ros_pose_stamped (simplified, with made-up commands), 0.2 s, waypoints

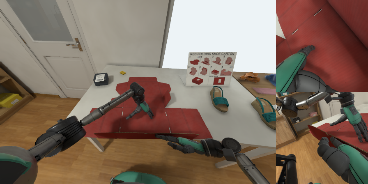R 226 -118 867, -55 57 -60, 69 73 6, 44, tips 55 91 68, 25 146 94, 7 154 102, -18 142 100, -39 123 85. L 456 62 820, -7 47 -88, -15 86 48, 96, tips 64 31 103, 27 -143 97, 1 -157 96, -18 -144 98, -39 -123 85. Base. Head 7 39. Camera 114 10 1357, 72 10 -69, 12 -99 -1
right_pose: {position: {x: 0.2261, y: -0.1179, z: 0.8667}, orientation: {x: -0.317, y: -0.837, z: -0.191, w: 0.402}}
right_gripper: {position: 0.0437}
right_thumb: {thumb_x: 0.0552, thumb_y: 0.0913, thumb_z: 0.0681}
right_index: {index_x: 0.0252, index_y: 0.1463, index_z: 0.0937}
right_middle: {middle_x: 0.0068, middle_y: 0.1538, middle_z: 0.1020}
right_ring: {ring_x: -0.0181, ring_y: 0.1423, ring_z: 0.1003}
right_little: {little_x: -0.0391, little_y: 0.1235, little_z: 0.0849}
left_pose: {position: {x: 0.4561, y: 0.0618, z: 0.8200}, orientation: {x: 0.083, y: -0.966, z: -0.246, w: 0.013}}
left_gripper: {position: 0.0960}
left_thumb: {thumb_x: 0.0640, thumb_y: 0.0308, thumb_z: 0.1032}
left_index: {index_x: 0.0267, index_y: -0.1428, index_z: 0.0973}
left_middle: {middle_x: 0.0010, middle_y: -0.1575, middle_z: 0.0962}
left_ring: {ring_x: -0.0177, ring_y: -0.1443, ring_z: 0.0976}
left_little: {little_x: -0.0387, little_y: -0.1229, little_z: 0.0847}
base: {forward: 0.0000, left: 0.0000, turn_left: 0.000}
head: {pan: 0.124, tilt: 0.685}

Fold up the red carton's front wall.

right_pose: {position: {x: 0.2573, y: -0.1211, z: 0.8707}, orientation: {x: -0.325, y: -0.872, z: -0.135, w: 0.341}}
right_gripper: {position: 0.0443}
right_thumb: {thumb_x: 0.0567, thumb_y: 0.0913, thumb_z: 0.0686}
right_index: {index_x: 0.0266, index_y: 0.1456, index_z: 0.0944}
right_middle: {middle_x: 0.0082, middle_y: 0.1575, middle_z: 0.0963}
right_ring: {ring_x: -0.0156, ring_y: 0.1469, ring_z: 0.0952}
right_little: {little_x: -0.0393, little_y: 0.1251, little_z: 0.0832}
left_pose: {position: {x: 0.4541, y: 0.0655, z: 0.8126}, orientation: {x: 0.081, y: -0.957, z: -0.279, w: 0.022}}
left_thumb: {thumb_x: 0.0641, thumb_y: 0.0308, thumb_z: 0.1032}
left_index: {index_x: 0.0272, index_y: -0.1427, index_z: 0.0972}
left_middle: {middle_x: 0.0074, middle_y: -0.1470, middle_z: 0.1082}
left_ring: {ring_x: -0.0178, ring_y: -0.1450, ring_z: 0.0971}
left_little: {little_x: -0.0390, little_y: -0.1235, little_z: 0.0843}
head: {pan: 0.110, tilt: 0.686}
